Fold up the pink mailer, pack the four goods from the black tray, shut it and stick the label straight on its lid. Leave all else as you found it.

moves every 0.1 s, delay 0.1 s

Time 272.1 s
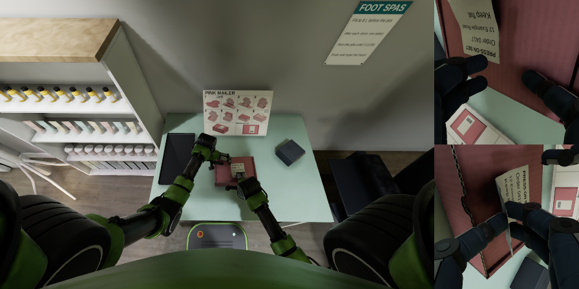C560 R528716324496568573497427568000t500494644i512505646m488506646e567651219 L509719346564577498423564504032t500523644i512474646m488474646e454653269 E500560

R500495495 Lt500530503
R500495496
R500496497 Lt500530503
R501497498 Lt500531503
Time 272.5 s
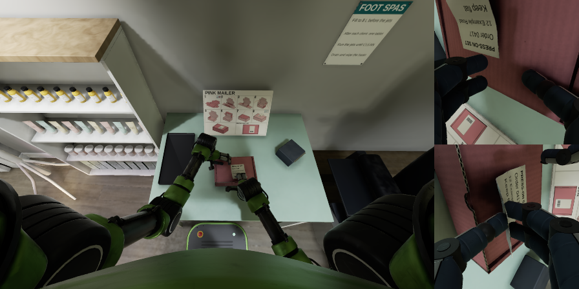C560 R528714323496568573497427568000t500494644i512505646m488506646e568651218 L509719347564577498423564504033t500524644i512474646m488474646e454653269 E500560

hold
hold
Lt500532502
hold
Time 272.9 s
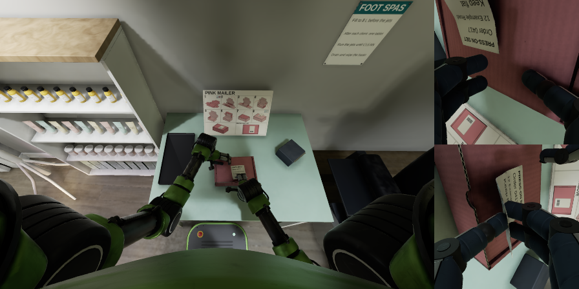C560 R529713322496568573497427568000t500494644i512505646m488506646e569651217 L509719347564577498423564504033t500524644i512474646m488474646e454653269 E500560

hold
Lt500533502
L501513498
R500501503
R500501504
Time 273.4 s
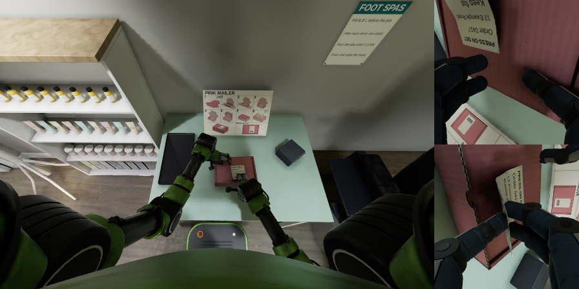C560 R529713322496568573497427568000t500494644i512505646m488506646e569651217 L509719347564577498423564504033t500524644i512474646m488474646e454653269 E500560

Lt500533502
hold
hold
R500496504502500500500
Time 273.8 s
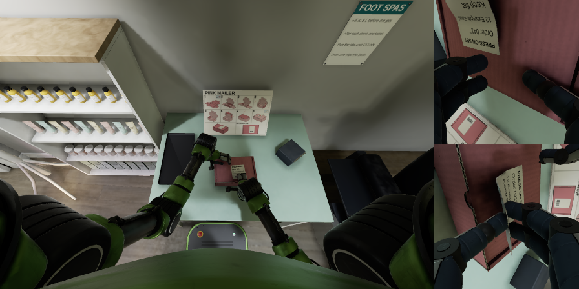C560 R529713322496568573497427568000t500494644i512505646m488506646e568651218 L509719347564577498423564504033t500524644i512474646m488474646e454653269 E500560

R500491507503500500500 Lt500534502
R499488509505500500500
R499487512506500500500
R499488513506500500500
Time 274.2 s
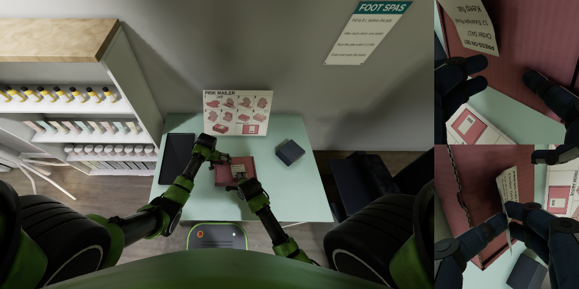C560 R528711324496565576497424565000t500494644i512505646m488506646e568651218 L509719347564577498423564504033t500524644i512474646m488474646e454653269 E500560

R500488515506500500500
R500489516507500500500
R500490516506500500500 Lt500535501
R499494512505500500500t500527483i500474485
